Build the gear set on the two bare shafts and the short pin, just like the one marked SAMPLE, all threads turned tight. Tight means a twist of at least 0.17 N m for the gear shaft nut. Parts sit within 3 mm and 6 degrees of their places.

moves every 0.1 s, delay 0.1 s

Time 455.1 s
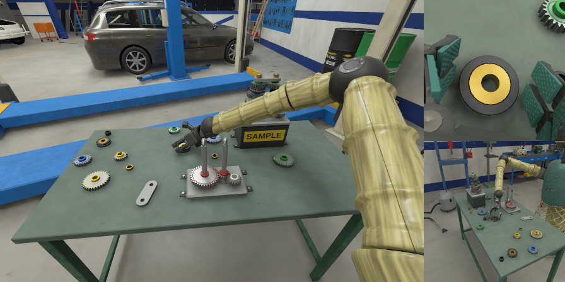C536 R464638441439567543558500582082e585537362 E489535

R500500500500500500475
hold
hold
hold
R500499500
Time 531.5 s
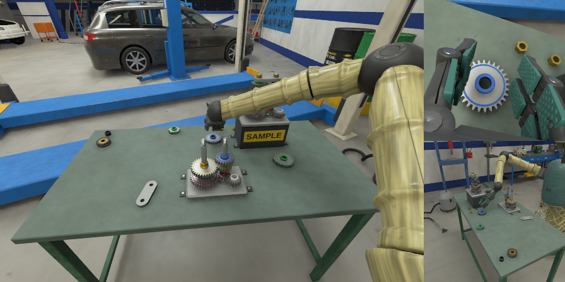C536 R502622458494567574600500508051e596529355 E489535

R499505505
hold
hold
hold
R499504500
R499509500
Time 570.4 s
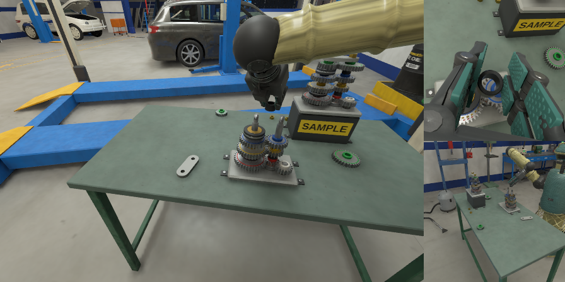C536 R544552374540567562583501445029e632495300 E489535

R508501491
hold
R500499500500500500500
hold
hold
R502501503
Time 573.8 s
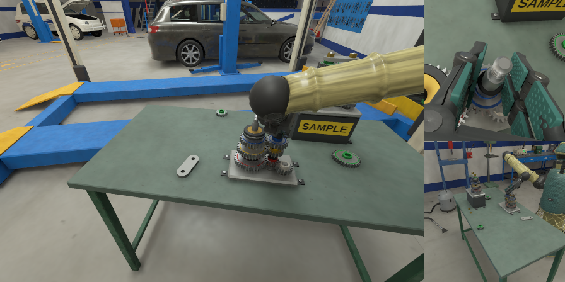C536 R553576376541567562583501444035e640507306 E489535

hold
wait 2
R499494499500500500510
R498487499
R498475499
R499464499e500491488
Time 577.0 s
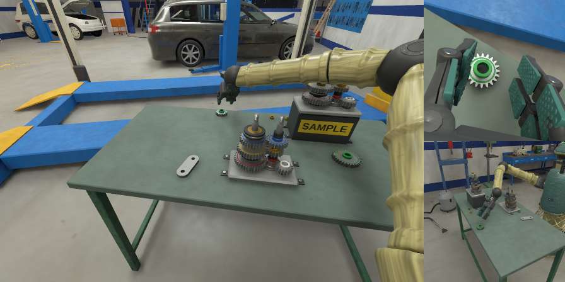C536 R517595479491568573599500513051e602528352 E489535

R494507514501497501500
R497503506
R499500502501499500500
hold
R500500499
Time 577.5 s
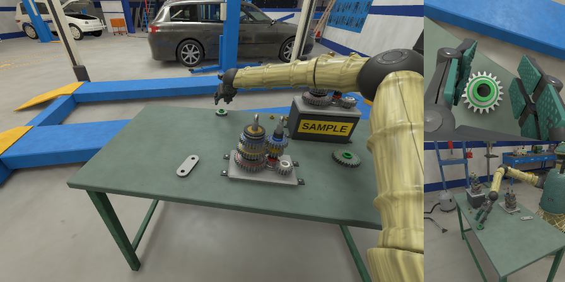C536 R514599486486567573598500518051e598532356 E489535

hold
R499504500
R499509500
R499516499
R499521499
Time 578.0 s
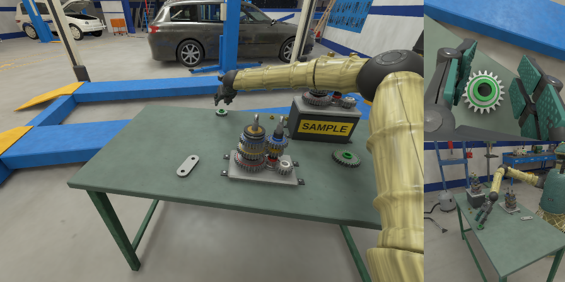C536 R514601486486567573598500519051e598533356 E489535

R499519500e500510504
R500513500
R501506500
hold
R499499499
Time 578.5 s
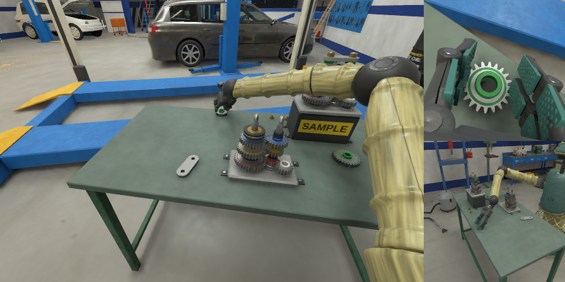C536 R514609486486567573598500519051e597536357 E489535

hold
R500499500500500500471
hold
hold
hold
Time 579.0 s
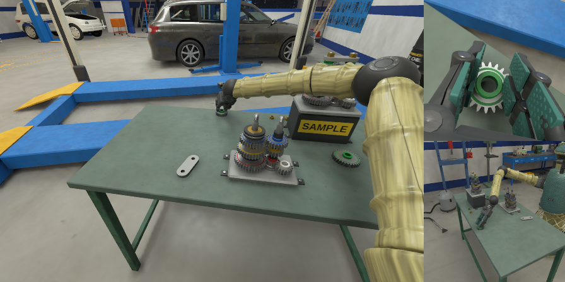C536 R514608486486567573598500519032e597536358 E489535

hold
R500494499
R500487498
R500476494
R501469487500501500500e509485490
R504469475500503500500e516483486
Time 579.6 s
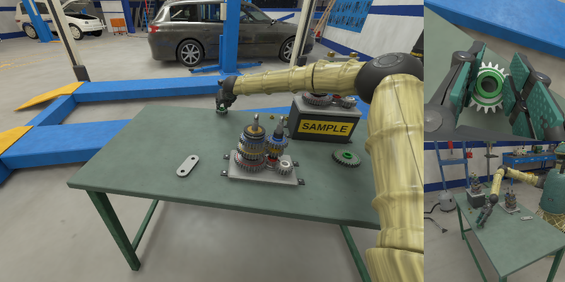C536 R514604485486567573598500518032e598533356 E489535

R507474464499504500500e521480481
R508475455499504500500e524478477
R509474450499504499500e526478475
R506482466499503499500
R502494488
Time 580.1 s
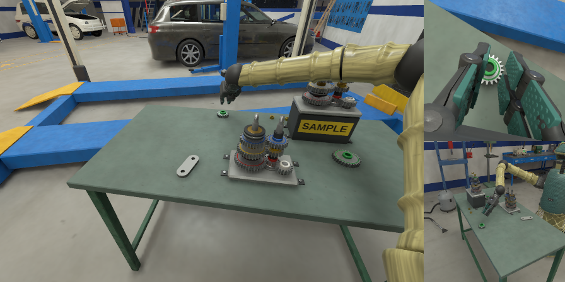C536 R517589465491567574599500512022e610522345 E489535

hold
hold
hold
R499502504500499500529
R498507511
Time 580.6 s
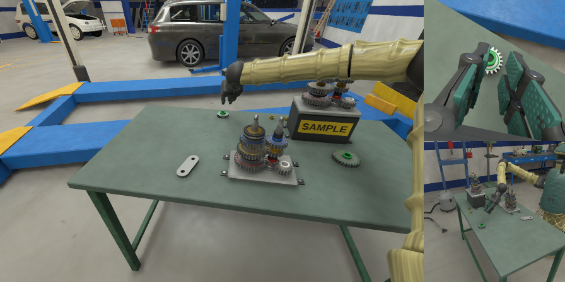C536 R518587463492567574599500511022e611521344 E489535

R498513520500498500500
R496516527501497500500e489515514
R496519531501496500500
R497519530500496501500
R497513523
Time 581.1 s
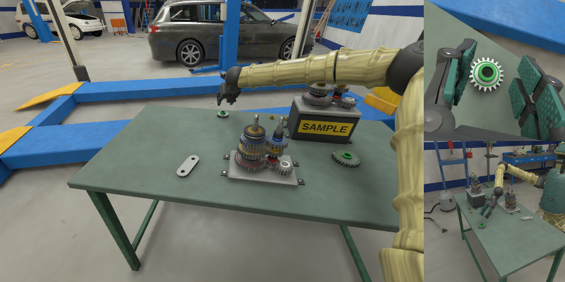C536 R517594474489567573599500516051e606527350 E489535

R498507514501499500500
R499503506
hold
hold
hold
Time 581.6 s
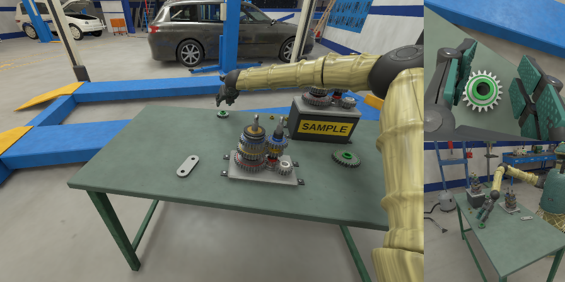C536 R516599481487567573598500518051e602530353 E489535

hold
R499503500
R499509500e502507502
R498517500
R499522500
R498519499
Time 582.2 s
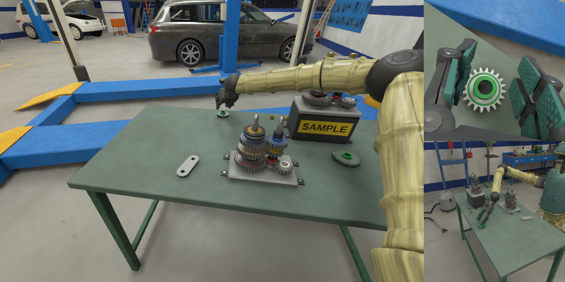C536 R515604481487567573598500518051e602532354 E489535

R499512499
R500505500
hold
hold
R499499499
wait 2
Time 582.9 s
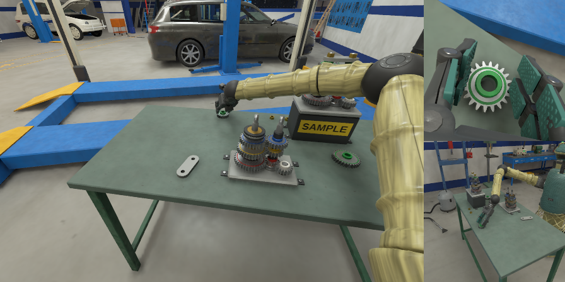C536 R515609481487567573598500518051e601534355 E489535

R500499500500499500471
hold
R500499500500500500500
hold
hold
hold
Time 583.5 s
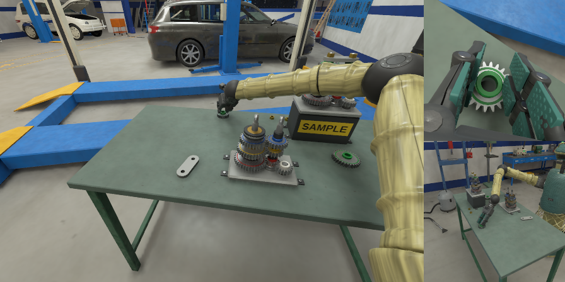C536 R515608481486567573598500518032e601534355 E489535

R500497500
R500491499e502499499
R500482496e504495496
R500472491500501500500e506488492
R502468482500502500500e510483488
R504471471500503500500e516481484
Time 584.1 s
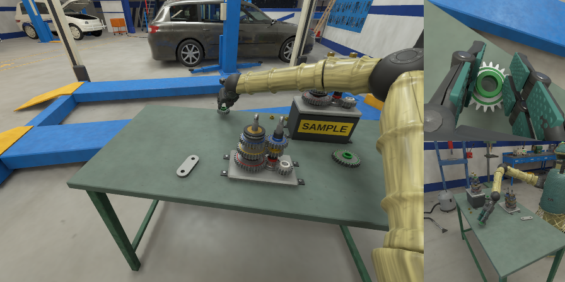C536 R516600479487567573598500518032e603531353 E489535

R507473461500504500500e522481479
R509472453500504500500e525479475
R509470448500505500500e525479473
R509468446499506500500e524479472
R509469445499506499500e523480471
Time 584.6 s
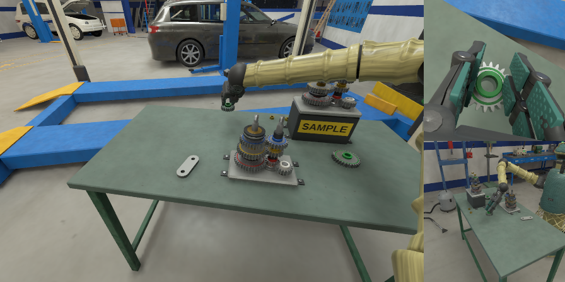C536 R520585455492566575600500510032e614521341 E489535

R509469446499505499500e521481471
R509469445500505500500e521483471
R509468446500506500500e520484471
R509469446499506500500e517485471
R509469446499506500500e516485471
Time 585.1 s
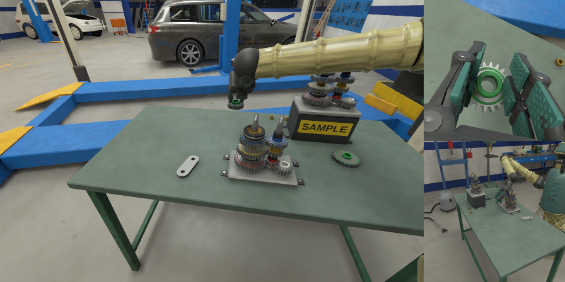C536 R525569426500566575600500500032e627512326 E489535

R509470446499506499500e515486472
R509471447499506499500e514487472
R509475447500506500500e513489472
R509477447500505500500e513490472
R509482449499505499500e511493476
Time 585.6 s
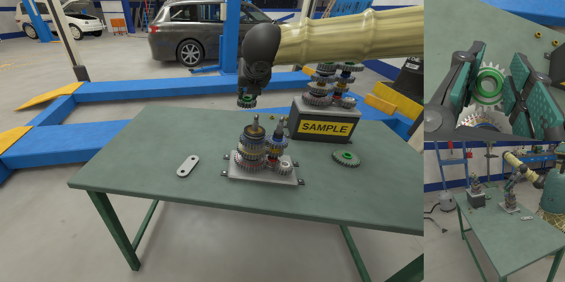C536 R530554397507566575600501490032e635505310 E489535

R507489455499505499500e511503488
R505496466500504500500e510510497
R504501479499503500500e507506499
R502501488
hold
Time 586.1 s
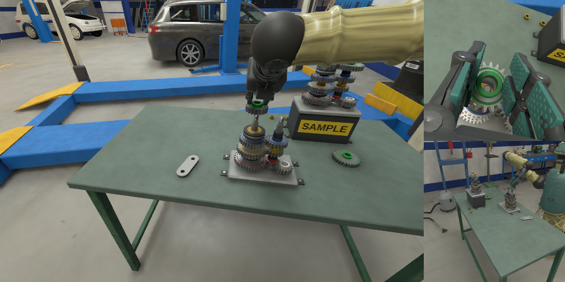C536 R533550378512567573599500484032e641506303 E489535

hold
hold
hold
R501503501
R502507504
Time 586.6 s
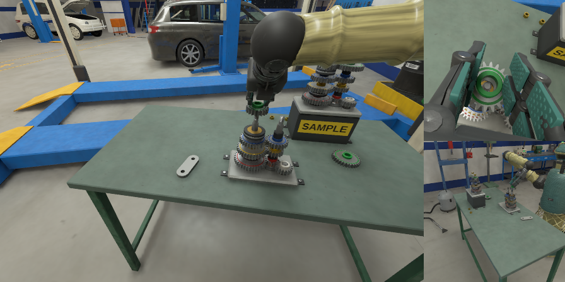C536 R533551378512567573599500484032e641506303 E489535

R502511503
R501514501
R500516499
R499518499
R499520499e501508508
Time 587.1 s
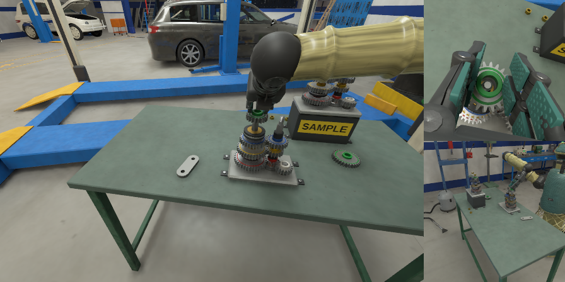C536 R534558379512567573599500484032e642508304 E489535

R499521499
R500517499
R500510499
hold
R500501499
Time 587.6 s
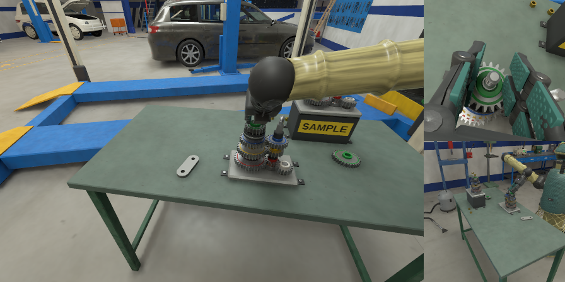C536 R534567379512567573599500484032e642511308 E489535

hold
hold
R500499499500500500500
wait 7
R500500500500500500512
hold
hold
hold
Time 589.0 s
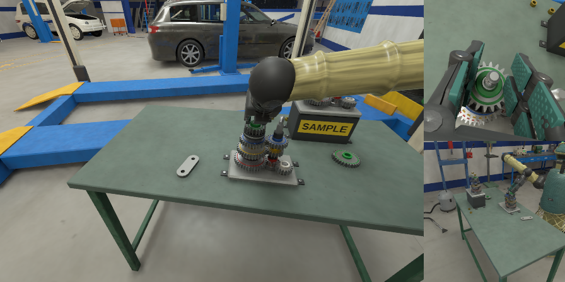C536 R534567379512567573599501484043e642511308 E489535

R499499499
hold
hold
R499499500500500500507
R499495499
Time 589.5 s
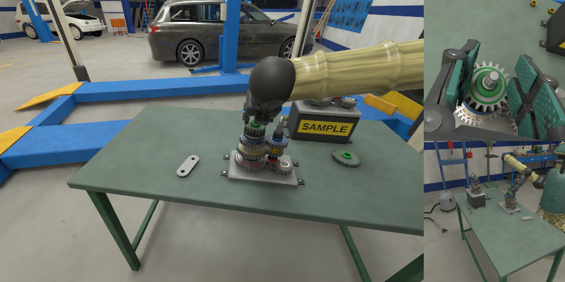C536 R534567379512567573599501484044e642511308 E489535

R499489497
R499479493
R501471491500501499500
R509469492500504499500e503494488
R518474496500508500500e509507495
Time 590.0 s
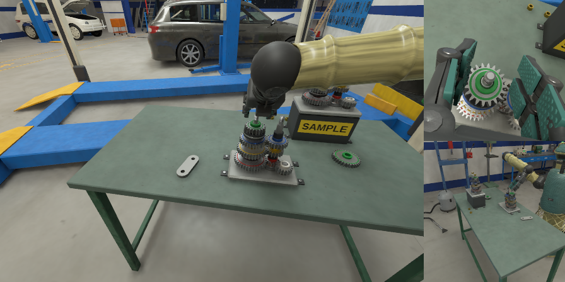C536 R534559377512567573599500483051e642508304 E489535

R528485501500511500500e513517500
R535495505500513500500e514517498
R542501507500516499500e515515495
R547506507500518499500
R548512508500519499500
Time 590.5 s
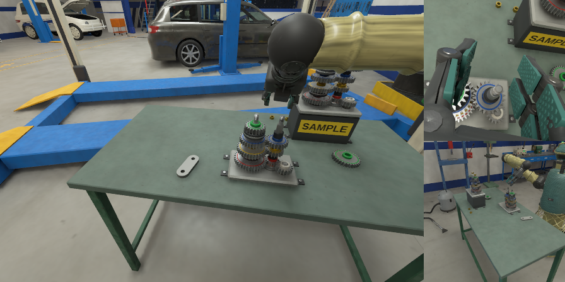C536 R550551377527567569593500463051e649515301 E489535

R548516508501520499500
R545520507500520499500e512519500
R544524507500520500500e510515498
R544528507500519500500
R543528506500519499500
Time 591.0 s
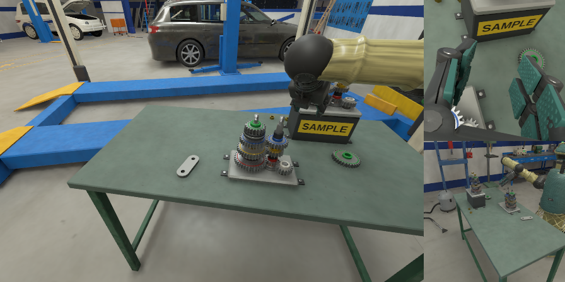C536 R575561381549567555575500433051e656524298 E489535

R542529506500519499500
R541530507500519499500e508519502
R541530506500519499500e507520503
R541530506500519499500e507519502
R542530506500519499500e507518501
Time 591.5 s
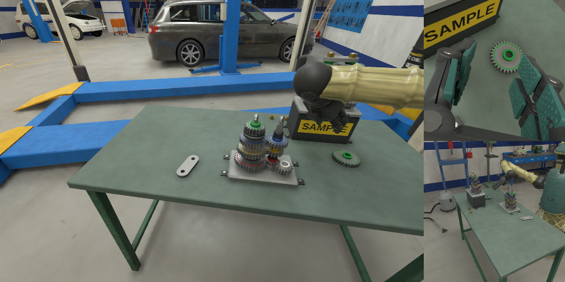C536 R598576384565567535548500412051e661533298 E489535

R542530505500519499500e506516500
R540529506500519499500e501502500
R539528506500518499500e498492499
R533523505501515500500e495486499
R526519503501512500500e493483500
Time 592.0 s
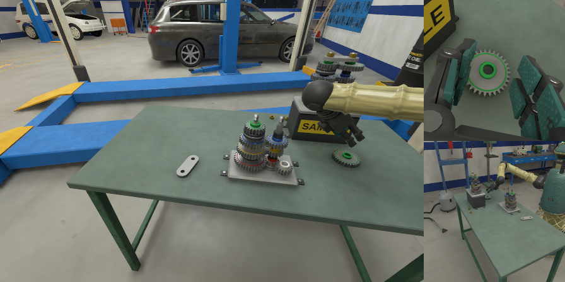C536 R620592387574567511515499401051e662537298 E489535

R518513502500509499500e493484501
R511508501500505499500e494489501
R505503500e498496500
Re500498499
R499500500500500500500
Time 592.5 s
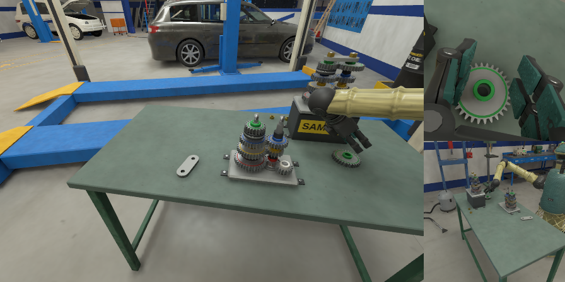C536 R630599388575566500501500400051e660531298 E489535

hold
R500500500
R500504500
R500509500
R500517500
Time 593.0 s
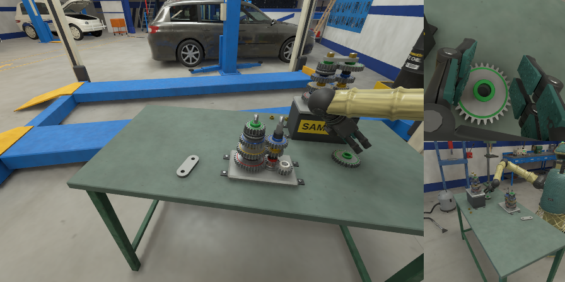C536 R630600389575567500501500400051e660531298 E489535

R500522500
R499519500
R499512499e498499503
R499505499e499497500
hold
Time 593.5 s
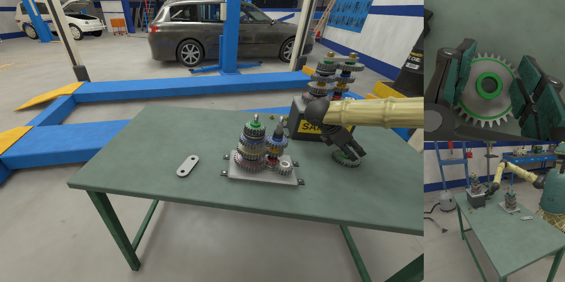C536 R630609389575566500501500400051e658532301 E489535

hold
hold
R500499499500500500471
hold
hold
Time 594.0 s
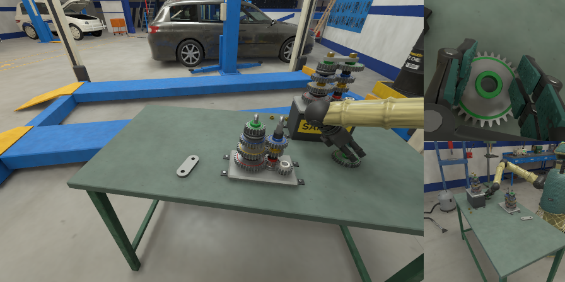C536 R630609389575566501501500400043e658531301 E489535

R499500500
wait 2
R499497500
R499492500
R497483500
R494472499500498500500e500492493
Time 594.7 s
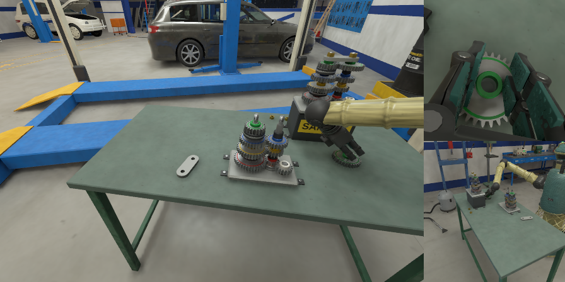C536 R630609388575567500501500400032e658531300 E489535

R487465498501495500500e500491491
R479466496501493500500e498488493
R472468495500490500500e496485494
R466468494500487499500e494484495
R463465493500485499500
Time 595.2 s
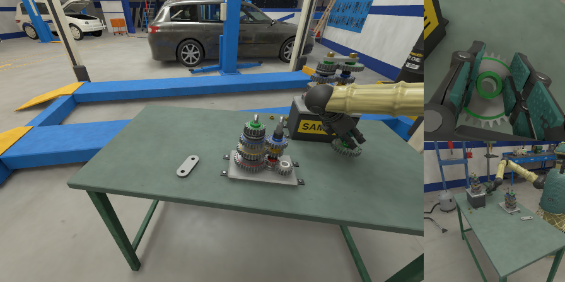C536 R622594387574567509512500401032e658526296 E489535

R461463493500484500500
R461463493500484500500e493482493
R460463493500484500500e493483494
R461464493500484500500e492482493
R461463493500484500500e491481492
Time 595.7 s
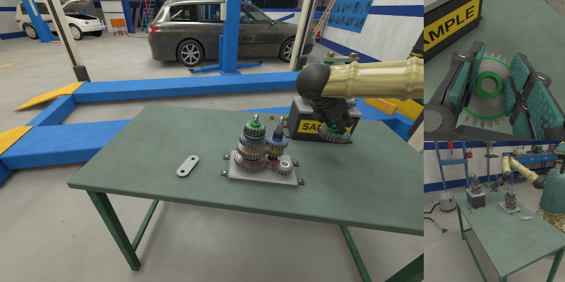C536 R601575384568567530540500408032e654516293 E489535

R460464492500484500500e489482494
R459465493500484500500e489482495
R457469493500484500500e488482496
R454472492501483500500e492491503
R453477492501483500500e494498510
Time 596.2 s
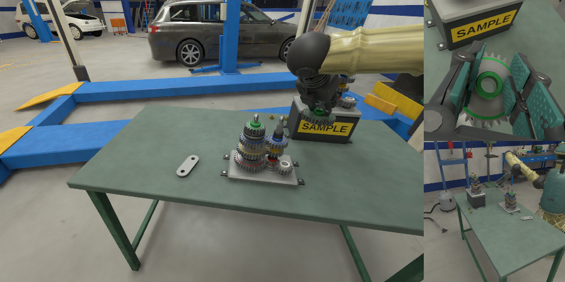C536 R580557380556567548565500424032e649506290 E489535

R454484492500483500500e492497511
R457491492500485500500e493502516
R462495493500488500500e493502516
R472499496500491501500
R482500497500494501500
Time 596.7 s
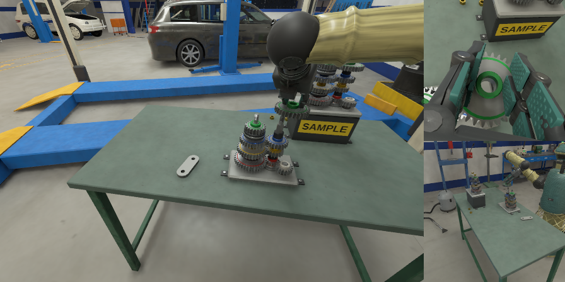C536 R557550376541567562584500445032e644505297 E489535

R490498497500497500500
hold
hold
hold
R499498499
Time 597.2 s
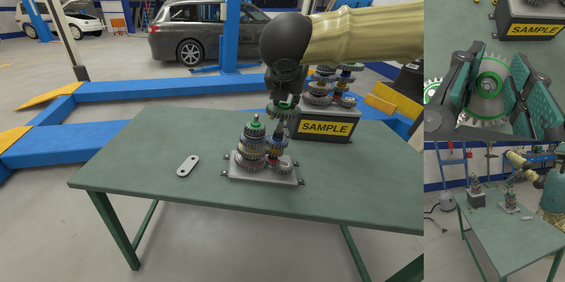C536 R552551375537567564587500450032e643503297 E489535

R500500500
R502504501
R503508502
R502512501
R500514499
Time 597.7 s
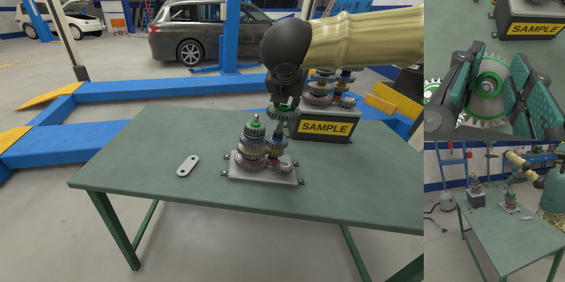C536 R553553376537567564587500450032e643505298 E489535

R499515498e502507506
R499517499
R499520500
R499518499
R499512498
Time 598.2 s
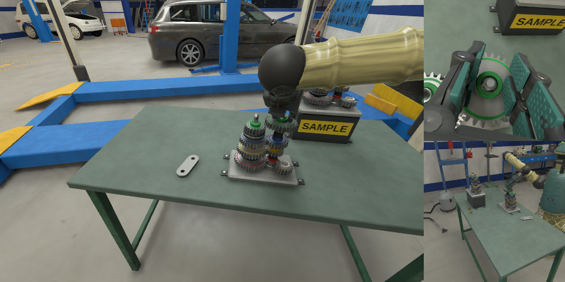C536 R553563376537567564587500450033e644508301 E489535

R499506498
hold
hold
R500499499
hold
R499498499
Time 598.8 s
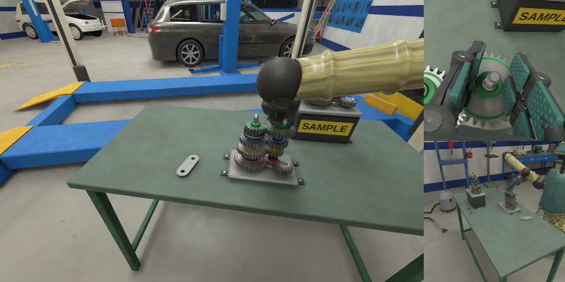C536 R553567376537567565587500450032e643508302 E489535

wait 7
R499499499500500500511
hold
hold
R500501500
hold
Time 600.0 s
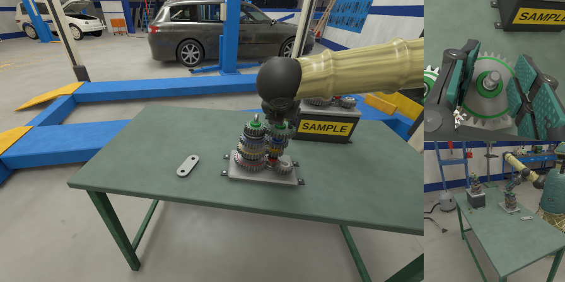C536 R553567376537567565587500450044e643508302 E489535

R500500500
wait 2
R498498496500500500512
R495495491
R490490483
R486486478
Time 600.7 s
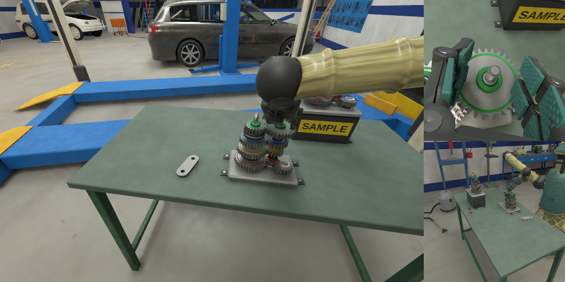C536 R551566374537567565587500450056e643507302 E489535

R483487477499500501500
R481493480497500501500e488487501
R478503486495499502500
R474512490493499504500
R468519492491499505500
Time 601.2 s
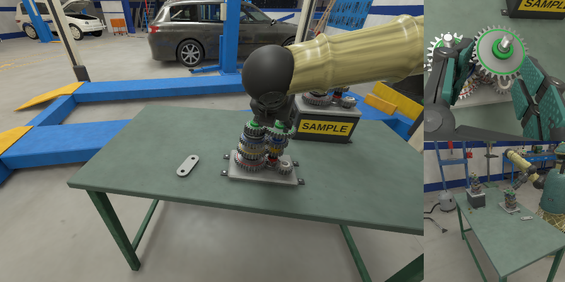C536 R541563363535570562587500451056e637499301 E489535

R462524492489499506500e473492525
R457527493487499507500e471496530
R456529495486498508500e470500531
R455529499486498508500e470503533
R455529504486498508500e470508535
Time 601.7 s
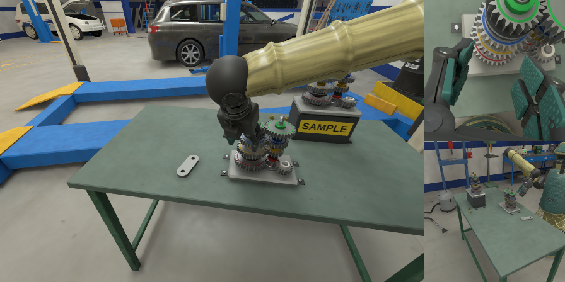C536 R520577360525585546588499453056e621495314 E489535

R455529511486498508500e471513536
R456528515486498508500e473517536
R457527519486498508500e474521536
R459526522486498508500
R461525525486498508500
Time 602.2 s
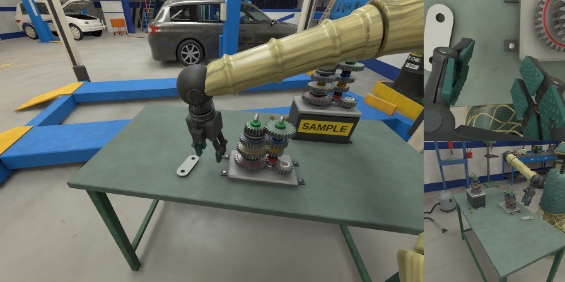C536 R497592367512597522590499456056e605501333 E489535

R463524525487499508500
R468521522490499507500e480526527
R474517518492499505500e484523522
R483511512495499504500
R489506507497499503500
